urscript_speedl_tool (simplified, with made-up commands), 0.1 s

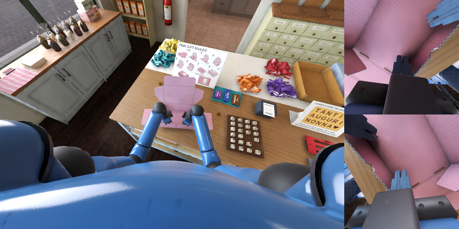R 92 769 362, -21 97 15, 49 -3 87, 3. L -21 768 371, 23 97 13, 36 4 -93, 2. Base. Camera 827, 0 88 48, 100 0 0

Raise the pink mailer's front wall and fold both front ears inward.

right: speedl(in_tool([-0.006, 0.082, -0.009, -0.28, 0.04, 1.19]), a=5)
right: rq_move(255)
left: speedl(in_tool([-0.008, -0.076, -0.010, 0.29, 0.04, -1.19]), a=5)
left: rq_move(255)
set_base([0.000, 0.000, 0.00])
